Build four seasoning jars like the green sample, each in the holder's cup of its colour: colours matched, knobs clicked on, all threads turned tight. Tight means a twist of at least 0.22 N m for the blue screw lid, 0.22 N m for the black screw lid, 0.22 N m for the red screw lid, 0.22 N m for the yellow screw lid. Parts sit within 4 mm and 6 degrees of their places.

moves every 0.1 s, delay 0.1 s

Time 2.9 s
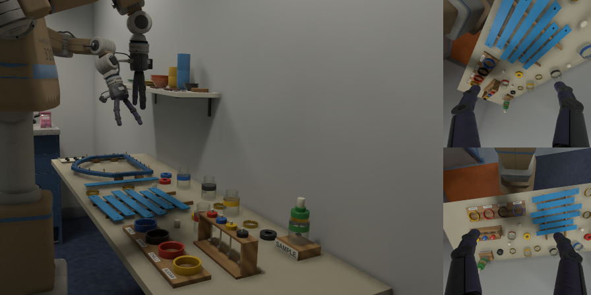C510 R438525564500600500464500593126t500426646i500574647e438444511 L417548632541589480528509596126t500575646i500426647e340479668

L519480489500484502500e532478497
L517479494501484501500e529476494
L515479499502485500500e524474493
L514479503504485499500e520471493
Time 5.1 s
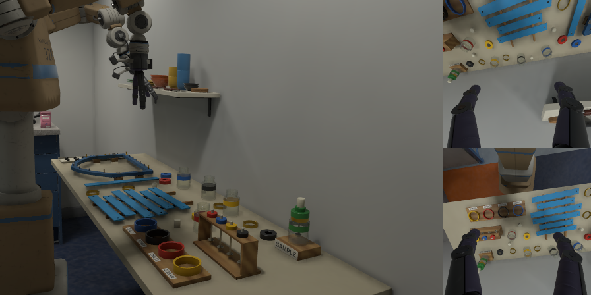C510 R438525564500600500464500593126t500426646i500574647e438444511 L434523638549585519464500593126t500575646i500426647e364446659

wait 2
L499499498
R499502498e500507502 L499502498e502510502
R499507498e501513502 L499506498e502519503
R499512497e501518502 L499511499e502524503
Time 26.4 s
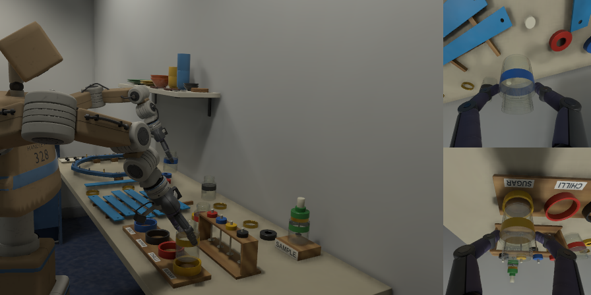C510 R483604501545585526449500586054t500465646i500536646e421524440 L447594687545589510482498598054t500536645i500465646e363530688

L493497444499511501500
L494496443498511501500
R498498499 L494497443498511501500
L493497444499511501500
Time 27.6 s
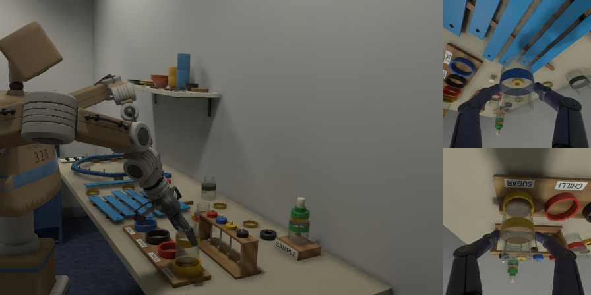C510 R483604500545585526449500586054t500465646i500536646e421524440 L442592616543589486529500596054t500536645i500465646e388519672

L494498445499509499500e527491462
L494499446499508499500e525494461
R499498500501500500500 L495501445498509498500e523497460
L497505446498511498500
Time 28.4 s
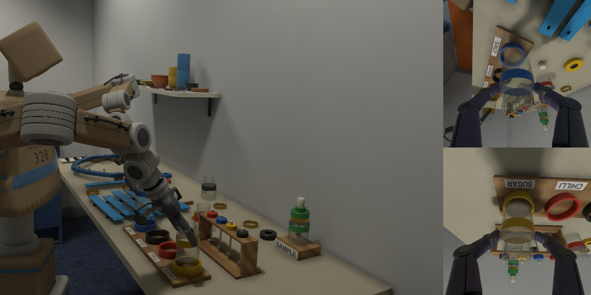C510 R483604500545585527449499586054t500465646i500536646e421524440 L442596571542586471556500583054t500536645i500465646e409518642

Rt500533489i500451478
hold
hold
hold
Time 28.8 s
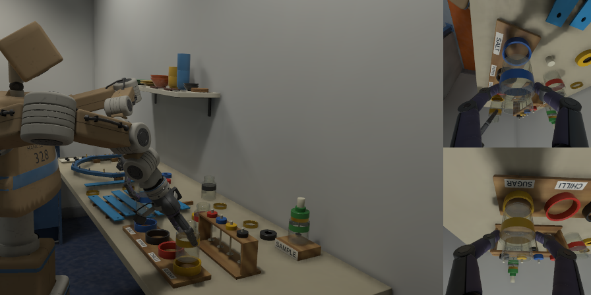C510 R483604500545585527449499586054t500465646i500536646e421524440 L443599569542585468560500580054t500536645i500465646e410521641

L499498502
L499499503
L499499503
hold
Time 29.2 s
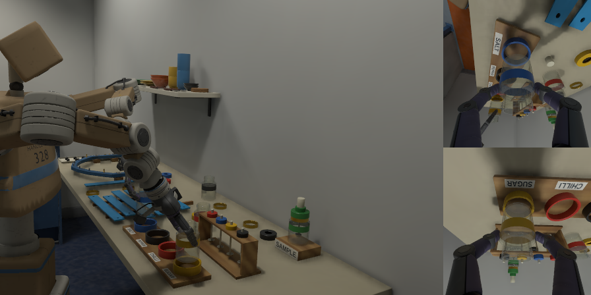C510 R483604500545585527449499586054t500465646i500536646e421524440 L443599569542585468560500580054t500536645i500465646e410521642

hold
R498498501
R498501502499500500500
R499505503
R499509503
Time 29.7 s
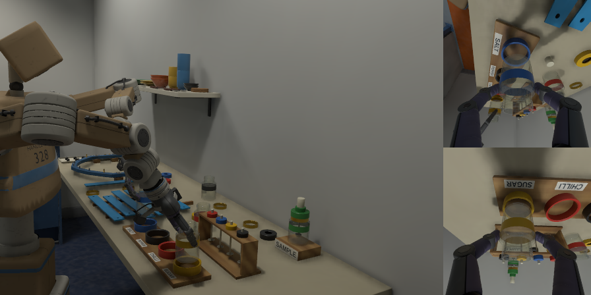C510 R483605500545585527449500586054t500465646i500536646e421524440 L443599569542585468560500580054t500536645i500465646e410521642

R499511501e504504504
R498512500
R498513501
R498508501
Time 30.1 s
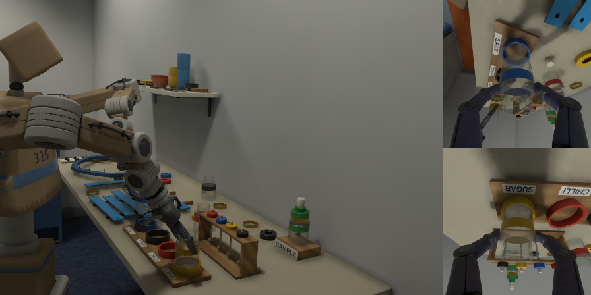C510 R483610501545585527449500586054t500465646i500536646e422526441 L443599569542585468560500580054t500536645i500465646e410521642

hold
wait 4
R499498502
hold
hold
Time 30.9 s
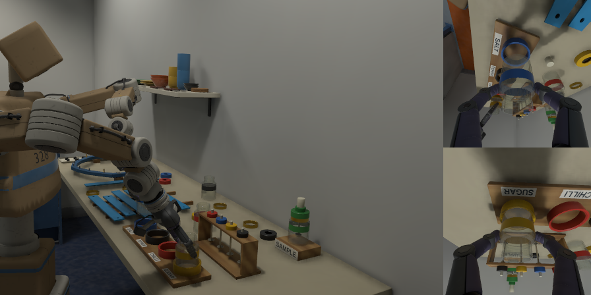C510 R483612501545585527449500586054t500465646i500536646e423528441 L443599569542585468560500580054t500536645i500465646e410521642

hold
Rt500517496i500473493 L499508501
R499497501t500501500i500499500 L499516500500500501500
Rt500498500i500502500 L498513500
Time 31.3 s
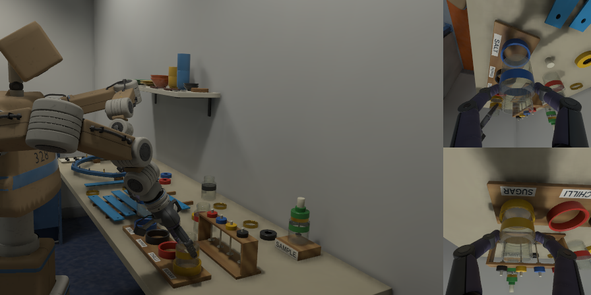C510 R483612501545585527449500586055t500464646i500536646e423528442 L443601569542585469560500580054t500536645i500465646e410522642

R498495500t500496500i500504500 L498504500
R491484497t500492500i500507500
R485473494498498501500t500492500i500507500
R487470496489486503500t500496500i500504500
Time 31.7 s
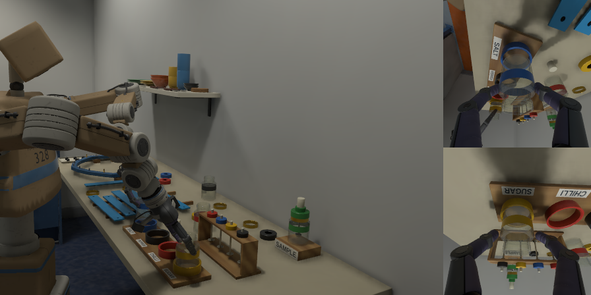C510 R481608500545585527449500586067t500458646i500542647e422526440 L443604569541586468560501580054t500536645i500465646e411525642

R492472501480472506500
R492474506476463509500e510466538
R487477509477460511500e511469544
R481480511480458512500e510478543
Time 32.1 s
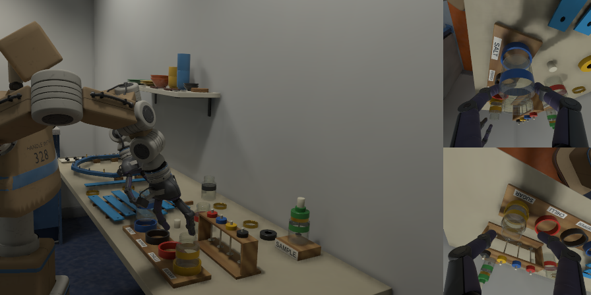C510 R476598500528595517418514556072t500455646i500544647e422515447 L443604569541586468560501580054t500536645i500465646e411525642

R475483513482457513500e509483544
R474487515486462513500
R476490514490469511500
R484494509495481507500
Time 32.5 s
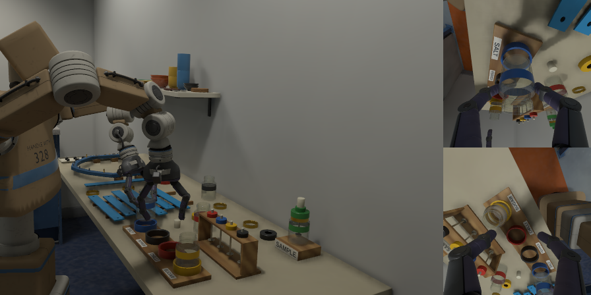C510 R466592505505600503400505498072t500455646i500544647e424506464 L443604569541586468560501580054t500536645i500465646e411525641

R493497502498493503500
hold
hold
hold
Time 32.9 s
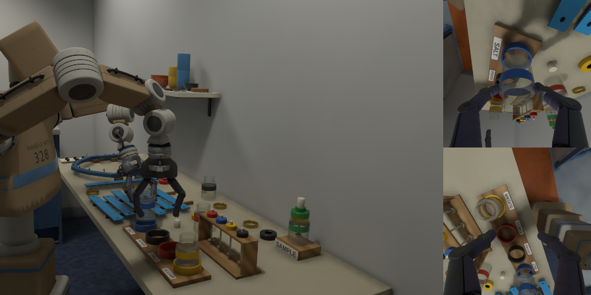C510 R463591506500600500401500487072t500455646i500544647e424504469 L443604569541586468560501580054t500536645i500465646e411525642

R499499501500500500500
hold
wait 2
L499502499
L499506499
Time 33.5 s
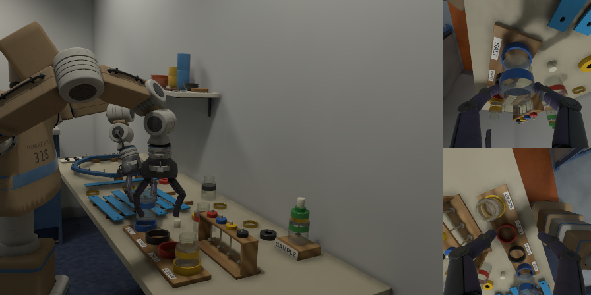C510 R464591506500600500401500487072t500455646i500544647e424504470 L443604569541586468560501580054t500536645i500465646e411525642

L499510499
L499511500
L498513500
L498513500
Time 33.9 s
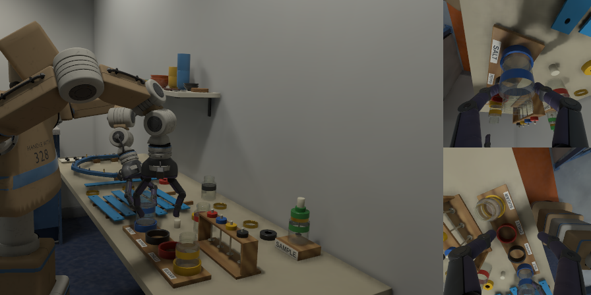C510 R464591506500600500401500487072t500455646i500544647e424504470 L443608569541586469560501580054t500536645i500465646e412529641

L498509500
hold
hold
Lt500474493i500538487
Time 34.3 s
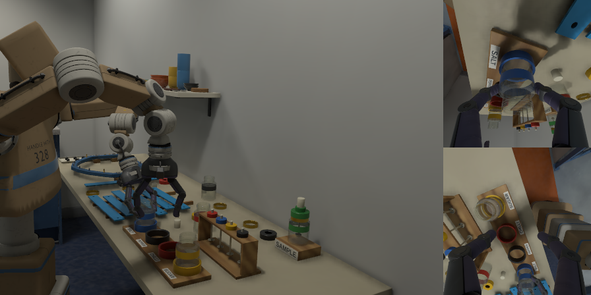C510 R464591506500600500401500487072t500455646i500544647e424504470 L443613569541586468560501580054t500536645i500465646e413532641

L499498501t500491499i500514498
Lt500501500i500499500
L498495501t500503500i500497500
L492484505t500505500i500496500e496485504
L488471510501498500500t500511500i500489500
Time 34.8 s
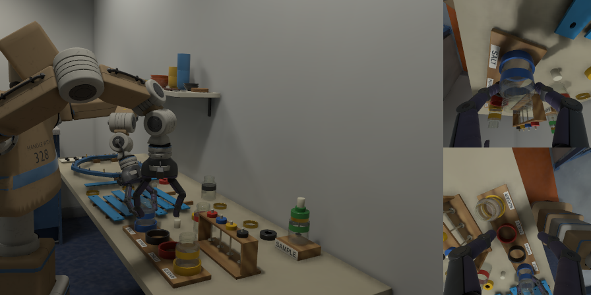C510 R464591506500600500401500487072t500455646i500544647e424504470 L443612569541586468560501580059t500538646i500462646e412532641

L493460515502490503500t500510500i500490500
L503455519502480505500t500505500i500494500
L513463530502476505500
L520475541502476504500
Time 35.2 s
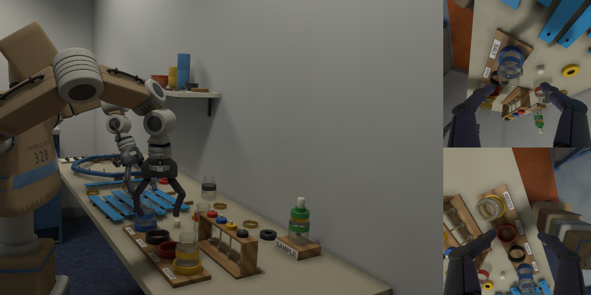C510 R463591506500600500401500487072t500455646i500544647e424504470 L442595576542588478545501590079t500548646i500453647e409518642

L524487548502480503500
L525495550502483502500e491499522
L524500550501485501500e492504521
L523502549501485500500e493507520
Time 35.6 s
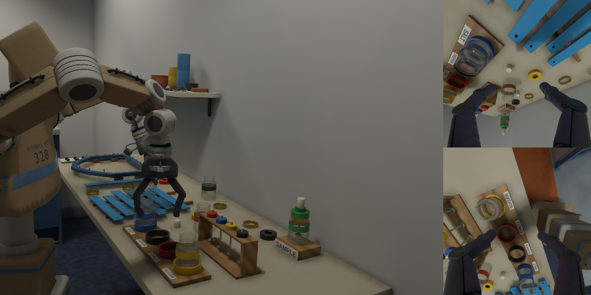C510 R464591506500600500401500487072t500455646i500544647e424504470 L452591597543590492518501598078t500548646i500453647e404514649

L523505549501485499500e494509517
L523506549502484499500
L523506549502484498500
L523505548501484498500
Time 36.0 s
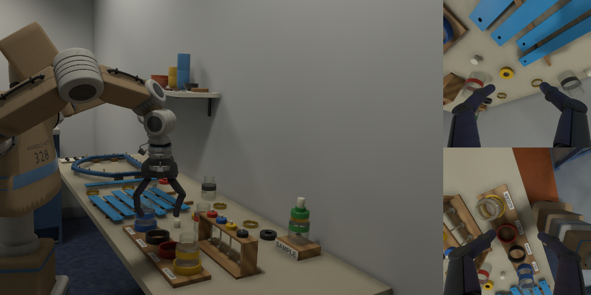C510 R464591506500600500401500487072t500455646i500544647e424504470 L461594619543590503495499600078t500548646i500453647e400517657

L524505549501483497500
L523505548501484497500
L523506548502484496500
L524505548502484496500e504507498
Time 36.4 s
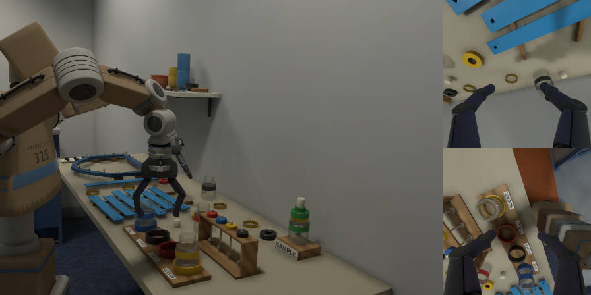C510 R464591506500600500401500487072t500455646i500544647e424504470 L471597640544589514472499596078t500548646i500453647e399521662

L522505544501485496500
L520503538501487495500
L513502527501491496500
L507501516501494497500
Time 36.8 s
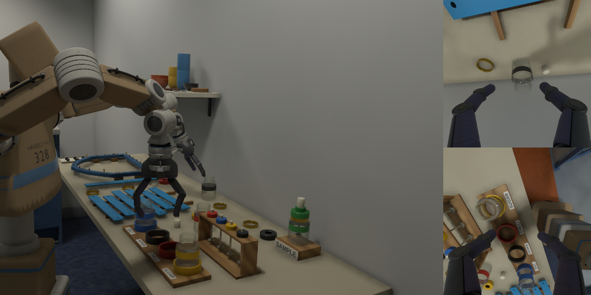C510 R464591506500600500401500487072t500455646i500544647e424504470 L480599659545586525452499588078t500548646i500453647e400524662

L503499507
hold
hold
hold
hold
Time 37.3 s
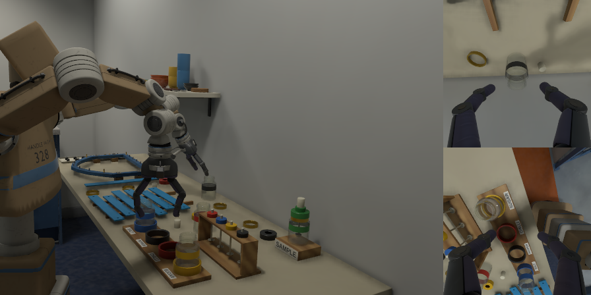C510 R464591506500600500401500487072t500455646i500544647e424504469 L482600662545585527449500586078t500548646i500453647e401526661

hold
L499499497
hold
L498498498
hold
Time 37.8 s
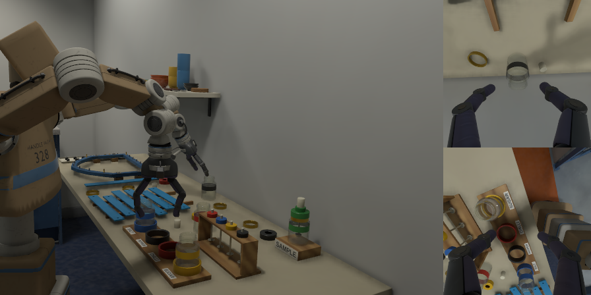C510 R464591506500600500401500487072t500455646i500544647e424504470 L482600662545585527449500586078t500548646i500453647e401526661

hold
L503507502
L508515506
L509519507
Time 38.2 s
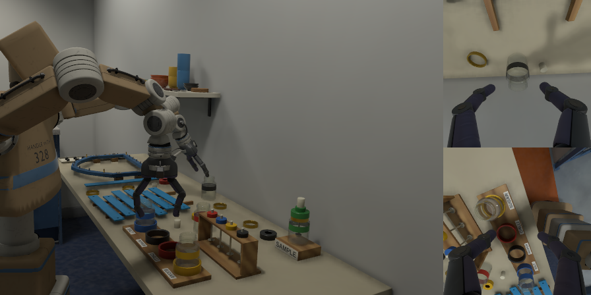C510 R463591506500600500401500487072t500455646i500544647e424504470 L483602663545585527449500586078t500548646i500453647e401527661

L509518506500500500500
L509518505
L509517504
L508516505
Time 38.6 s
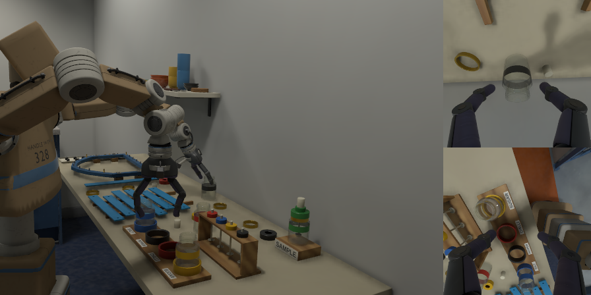C510 R464591506500600500401500487072t500455646i500544647e424504470 L487611666545586526449500586078t500548646i500453647e405533658

L507514504
L503508502
hold
hold
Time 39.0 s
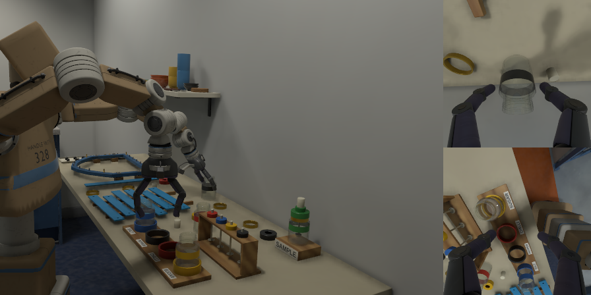C510 R464591506500600500401500487072t500455646i500544647e424504469 L490616667545585527449500586078t500548646i500453647e407538655

hold
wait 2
Lt500487500i500512500
hold
Lt500488500i500512500
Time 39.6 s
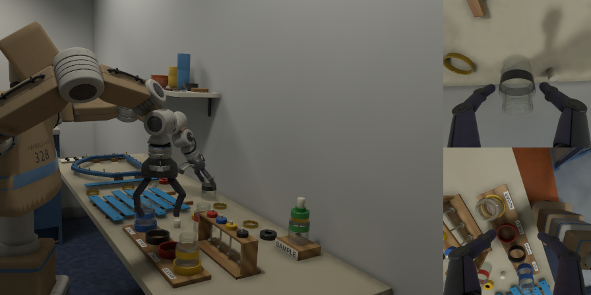C510 R464591506500600500401500487072t500455646i500544647e424504469 L490616667545585527449500586073t500545646i500455647e407538655

Lt500497500i500505500
Lt500486497i500522495
Lt500474492i500539486
Lt500468489i500546481
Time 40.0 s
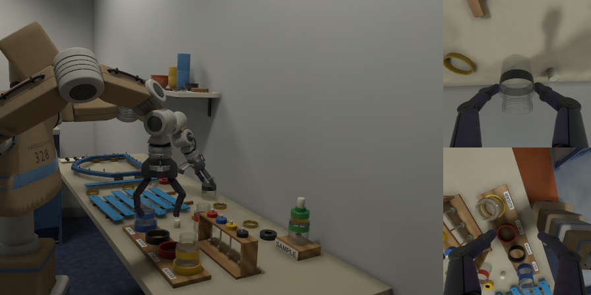C510 R464591506500600500401500487072t500455646i500544647e424504470 L490616667545585527449500586055t500536646i500464646e407538655

hold
L496489498500501500500t500466488i500548480
L491473495500503501500
L485460489500506502500
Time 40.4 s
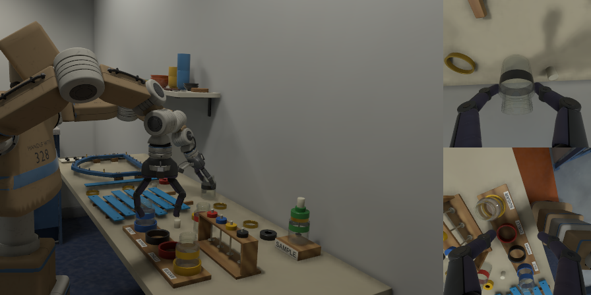C510 R464591506500600500401500487072t500455646i500544647e424504469 L490614667545585526450500587054t500535645i500464646e407537656

L478453482499510503500e487468512
L476453473499513503500e488467508
L478458466499514504500
L483464457499515504500
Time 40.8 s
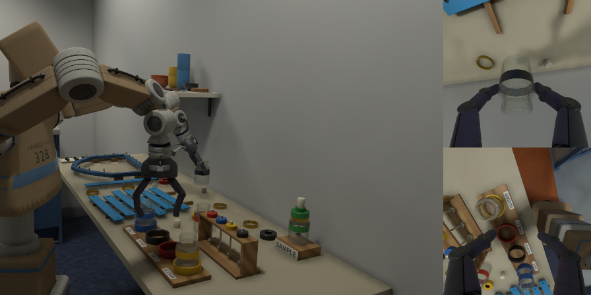C510 R463591506500600500401500487072t500455646i500544647e424504469 L482596658546587519464499593054t500535645i500464646e400524661

L489472451499515503500
L495482446500515503500
L499490443500514502500
L500496443499513502500e514496472
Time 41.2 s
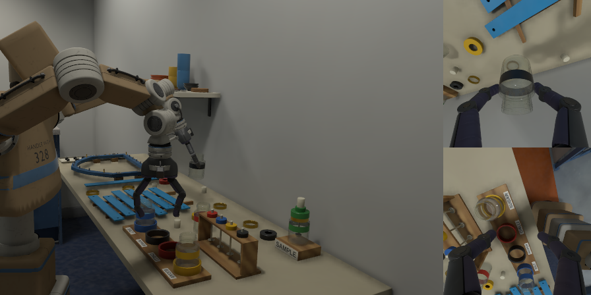C510 R464591506500600500401500487072t500455646i500544647e424504470 L479586637545589508485498599054t500535645i500464646e400517658

L499499442499513501500e513497471
L497500444499513500500e512499473
L493500444499513500500
L489500444499513500500
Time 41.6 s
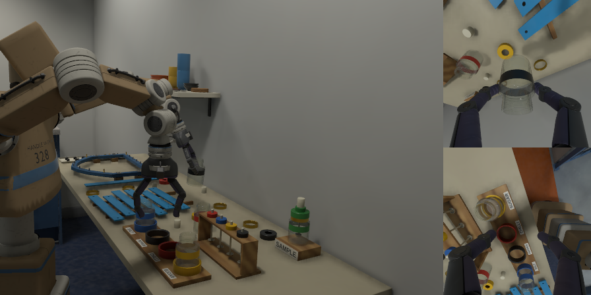C510 R464591506500600500401500487072t500455646i500544647e424504470 L480586613544590499504499600054t500535645i500464646e406515647

L486501444499512500500
L483500447499512500500
L480500447498512499500
L477500448498511499500e504499477
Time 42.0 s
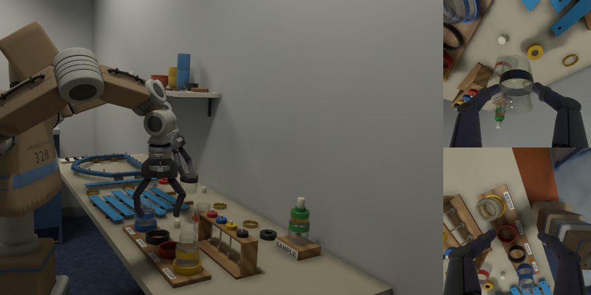C510 R464591506500600500401500487072t500455646i500544647e424504470 L475587589543590490522500598054t500535645i500464646e409515637

L475501449499511499500e503498474
L474502451499510499500
L474505451499510498500
L475510453499512498500
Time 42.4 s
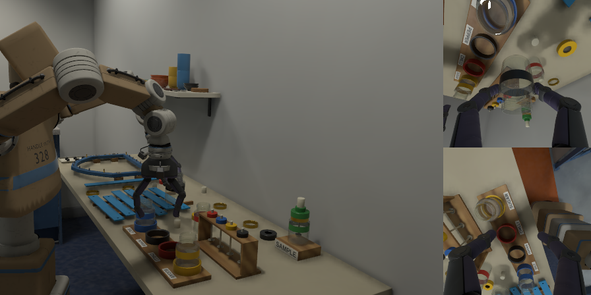C510 R464591506500600500401500487072t500455646i500544647e424504470 L465589566543589482536501593054t500535645i500464646e411515627

L476517455498514497500
L479526464498515497500
L486532478499514497500
L492527490499511497500
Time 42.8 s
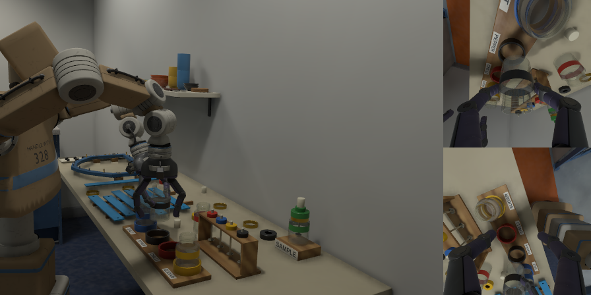C510 R464591506500600500401500487072t500455646i500544647e424504470 L457598548542587473554500584054t500535645i500464646e413520617

L496513497
hold
hold
hold
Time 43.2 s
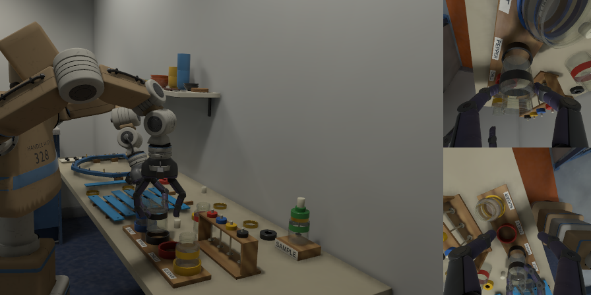C510 R464591506500600500401500487072t500455646i500544647e424504470 L456604546542585469560500580054t500535645i500464646e415525617

hold
hold
L499499503
L499499504
L499498503
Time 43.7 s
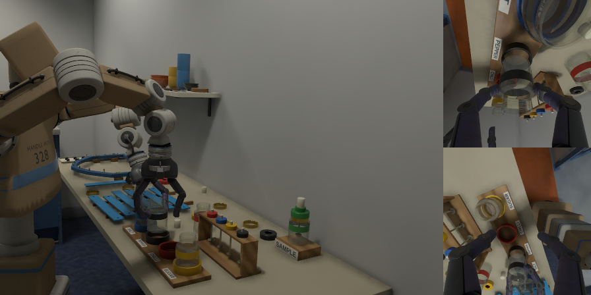C510 R464591506500600500401500487072t500455646i500544647e424504470 L456604546542585469560500580054t500535645i500464646e415525618

hold
hold
L499499501e500499499
L499502501e500500500
L499506501499500500500
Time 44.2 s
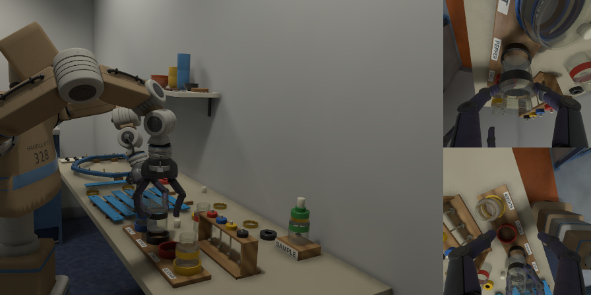C510 R464591506500600500401500487072t500455646i500544647e424504470 L456604547542586469560500580054t500535645i500464646e415525618

L499510500
L499511501
L499513501
L498514501
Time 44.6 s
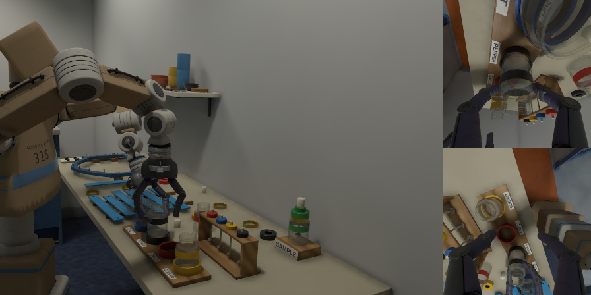C510 R464591506500600500401500487072t500455646i500544647e424504470 L456608547542585469560500580054t500535645i500464646e415528618

L498507501
L498502501
hold
hold
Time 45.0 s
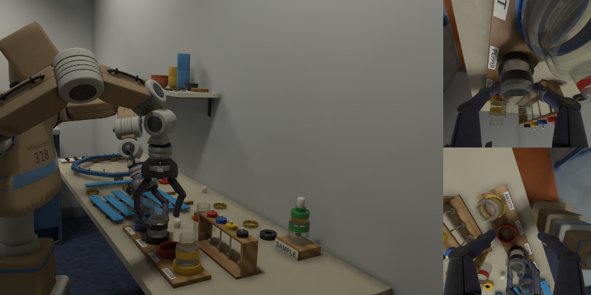C510 R464591506500600500401500487072t500455646i500544647e424504470 L456613547542585468560500580054t500535645i500464646e416531618

L499498501t500474493i500538488
Lt500491499i500514498
Lt500501500i500499500
L498495502t500503500i500497500
L492484506t500505500i500496500
L485471512501500501500t500508500i500493500
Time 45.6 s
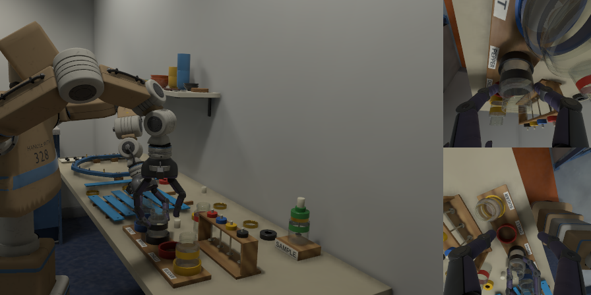C510 R464591506500600500401500487072t500455646i500544647e424504470 L456611547542585468560500580060t500538646i500461646e416530618

L480461520504500505500t500506500
L478459526507500508500i500497500e489464513
L478465536509501511500e488467518
L479475545509500512500e489476524
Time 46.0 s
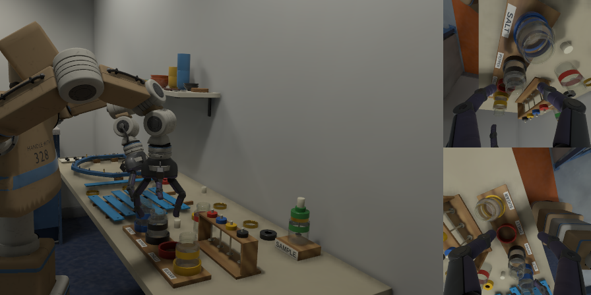C510 R464591506500600500401500487072t500455646i500544647e424504470 L447596556535590474560500580072t500544646i500456646e413518623

L482487551508500511500e490486529
L485498555508500510500
L487505557508500509500
L488510555507500509500
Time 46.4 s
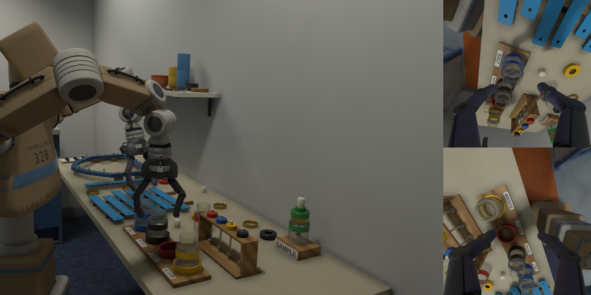C510 R464591506500600500401500487072t500455646i500544647e424505470 L440592578521597484560500580072t500544646i500456646e407511636

L489515555507500509500
L490520552507500509500
L492524540508500510500e501509508
L494525527508500510500e506506493
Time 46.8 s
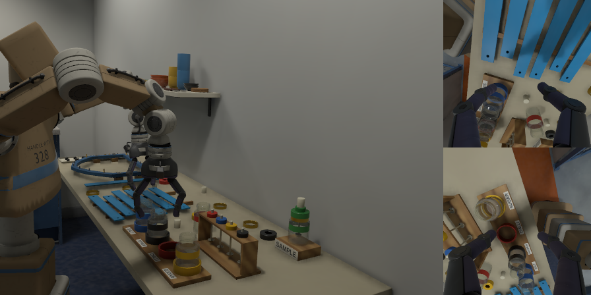C510 R464591506500600500401500487072t500455646i500544647e424504470 L435600600508599493561501580072t500544646i500456646e404514649

L497517514506500506500e506503490
L498506504503500502500
hold
hold
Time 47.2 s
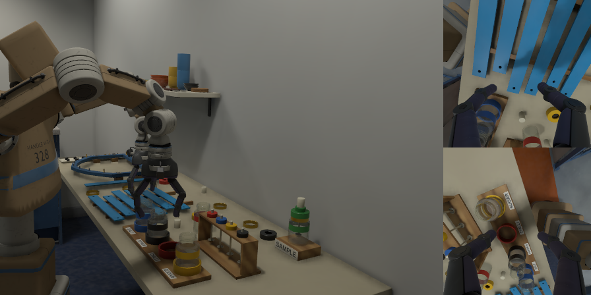C510 R464591506500600500401500487072t500455646i500544647e424504470 L434606605500600500561500580072t500544646i500456646e406516647

hold
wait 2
L499499499
hold
hold
